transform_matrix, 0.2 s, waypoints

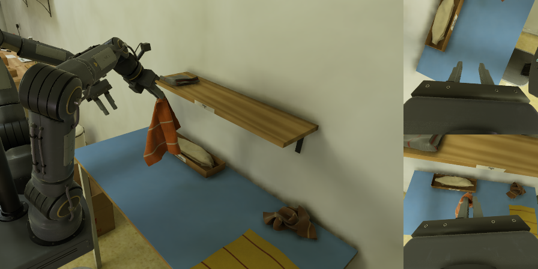R 463 -105 407, 69 0 -72, 16 -97 16, 9. L 426 218 241, 31 -43 -85, -93 -31 -19, 39. Base. Camera -74 -911 784, 60 64 -48, 75 -66 6
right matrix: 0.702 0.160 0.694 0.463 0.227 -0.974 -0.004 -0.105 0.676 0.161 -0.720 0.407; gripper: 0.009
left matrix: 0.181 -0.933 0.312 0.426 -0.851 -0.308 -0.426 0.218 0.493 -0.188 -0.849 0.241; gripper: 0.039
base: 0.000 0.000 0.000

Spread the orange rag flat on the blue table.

right matrix: 0.655 0.171 0.736 0.460 0.250 -0.968 0.003 -0.085 0.713 0.182 -0.677 0.433; gripper: 0.005
left matrix: 0.182 -0.933 0.311 0.426 -0.851 -0.308 -0.426 0.217 0.493 -0.188 -0.850 0.241
base: 0.001 0.000 0.000
